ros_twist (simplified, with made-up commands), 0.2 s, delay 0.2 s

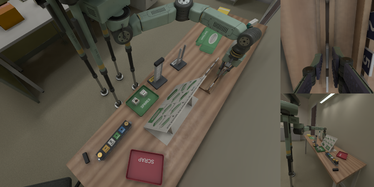R 786 253 59, 0 0 -100, -100 6 0, 17. Base. Camera 745 -430 745, -33 34 -88, 78 63 -5

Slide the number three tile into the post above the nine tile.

twist: {linear: {x: 0.000, y: 0.000, z: 0.000}, angular: {x: 0.00, y: 0.00, z: 0.00}}
gripper: {position: 0.017}
cmd_vel: {linear: {x: 0.000, y: 0.000}, angular: {z: 0.00}}
